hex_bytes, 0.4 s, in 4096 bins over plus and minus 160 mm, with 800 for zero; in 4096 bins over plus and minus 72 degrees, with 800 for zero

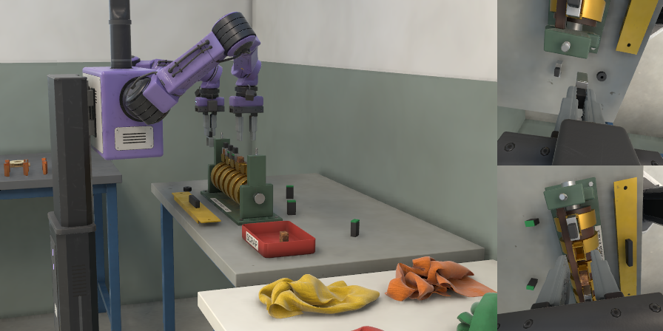R -7 291 2154, 0 100 -1, -95 0 -31, 30. L -136 321 2493, 0 100 0, -95 0 -30, 12. Base. Camera 1356, 0 17 98, 100 0 0

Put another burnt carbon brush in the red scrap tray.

5187C99CA800800800ADC6AF81AC8F800800800FFF800800800
